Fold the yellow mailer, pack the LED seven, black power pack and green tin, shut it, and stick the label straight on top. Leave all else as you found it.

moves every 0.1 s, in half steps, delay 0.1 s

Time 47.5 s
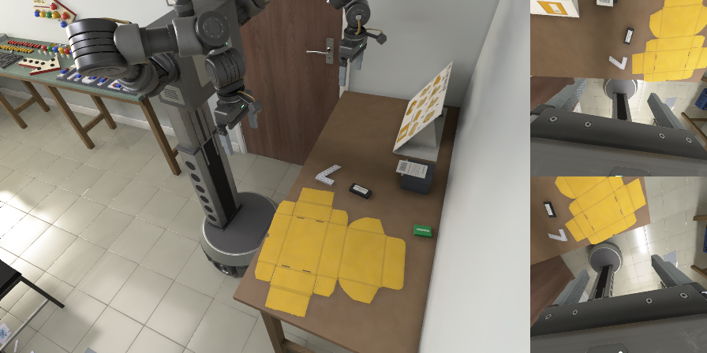C547 R464650422500600500448500414110e403571412 L551668507493600497438493422110e534586568

L448586476483534518500e545582518
L440590476478536519500e545592524
L433590474472536519500e545606533
L426584474468536520500e543616540
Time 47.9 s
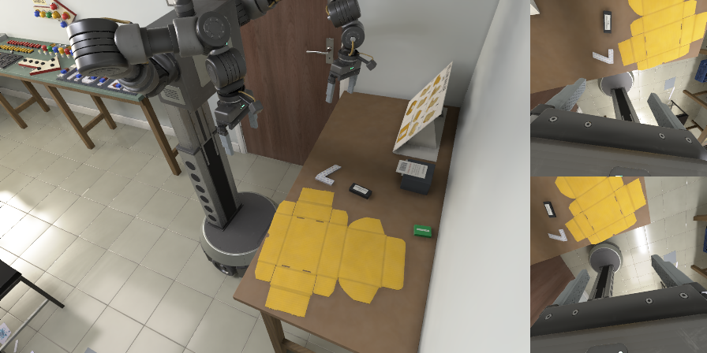C547 R465650422500600500448500414110e403571412 L542683503481597488425478438110e541598570

L426576476462532519500e537622549
L429568479458528518500e527630555
L434560482457524515500e523632560
L442550486454520510500e511632567
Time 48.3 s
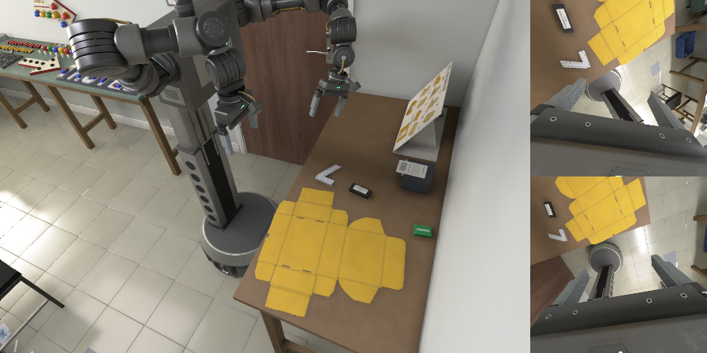C547 R465650422500600500448500414110e403571412 L528698498465589470419456463110e548621579

L452540493453514506500e501630573
L465528499454506502500e491620580
L478522506459502499500e482610582
L489518511462498496500e476598583
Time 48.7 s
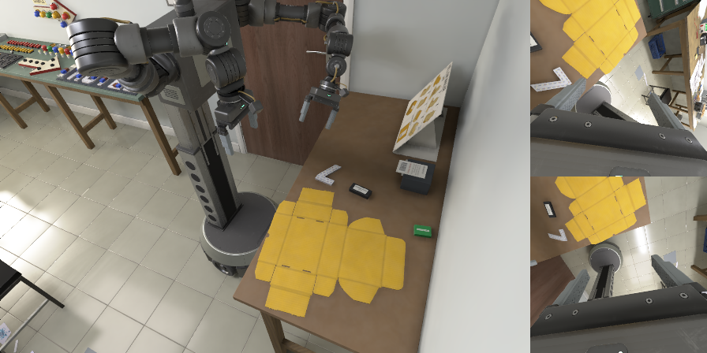C547 R465650422500600500448500414110e403571412 L519705497459574446418445487110e547651596

L499516518465494491500e470588583
L508512523470490488500e466576582
L514510526474488487500e465564576
L517508529478490488500e465552567
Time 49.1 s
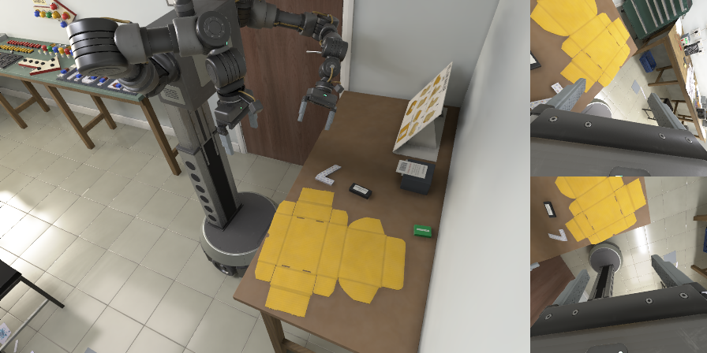C547 R465650422500600500448500414110e403571412 L520708501468564430414449493110e541666611

L517508529485490488500e467544562
L518506527489490489500e472532552
L514504524490492489500e477524541
L511502520494494492500e481516532
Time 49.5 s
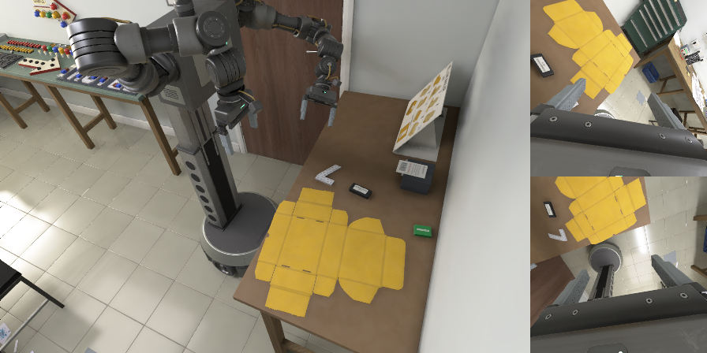C547 R465650422500600500448500414110e403571412 L524709507477559423411455492110e536673622

L507502512495496495500
hold
hold
L500498500
